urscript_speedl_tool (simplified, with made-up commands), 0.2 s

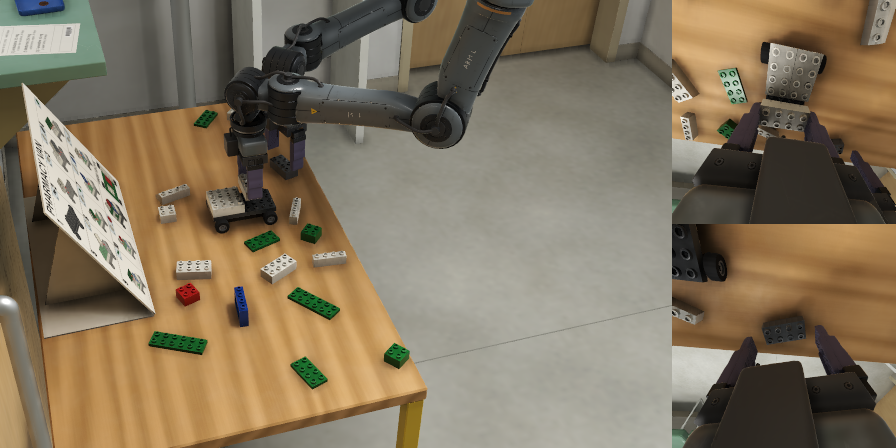R -75 1137 1687, -1 100 0, -58 0 82, 84. L -136 1103 1531, 0 100 0, -32 0 95, 62. Base. Camera 1183, 2 62 79, 100 -3 0

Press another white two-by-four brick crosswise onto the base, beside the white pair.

right: speedl(in_tool([0.000, 0.000, 0.000, 0.00, 0.00, 0.00]), a=5)
right: rq_move(26)
left: speedl(in_tool([-0.001, 0.001, 0.000, -0.01, -0.02, -0.02]), a=5)
left: rq_move(119)
set_base([0.000, 0.000, 0.00])
